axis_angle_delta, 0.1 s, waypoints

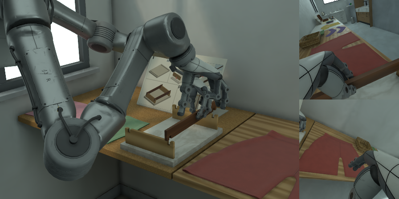R 472 -383 323, 0 0 -100, 100 0 0, 104, tips 9 -10 133, 26 112 135, 7 113 135, -11 44 72. L 690 -1 124, -30 -17 -94, -46 89 -2, 5, tips 17 -39 134, 25 -60 135, 7 -60 134, -11 -46 60. Base. Camera -22 -1187 672, 38 87 -33, 91 -40 -2

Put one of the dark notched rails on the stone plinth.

right position: 0.0 0.0 0.0; thumb: 0.0 0.0 0.0; index: 0.0 0.0 0.0; ring: 0.0 0.0 0.0
left position: 0.0 0.0 -0.4; rotation: -0.72 0.69 -0.11 0.4; gripper: 0.0; thumb: -0.4 -1.4 -0.5; index: -0.1 0.7 -0.3; middle: -0.1 0.7 -0.4; ring: 0.0 0.1 0.1
base: 0.0 0.0 -0.1
